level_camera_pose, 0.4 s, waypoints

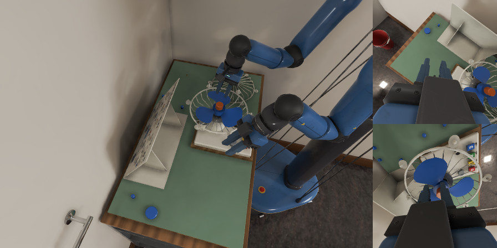R 155 720 661, -14 99 -5, 89 10 -45, 28. L 140 660 361, -63 77 -13, -21 0 98, 28. Base. Camera 1806, 0 82 57, 100 0 0
R539680415486599495589510455028 L535665340437577487479500598028 B500500500

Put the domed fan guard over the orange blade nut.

R547687440481598507593516534028 L535665340437577486479500598027
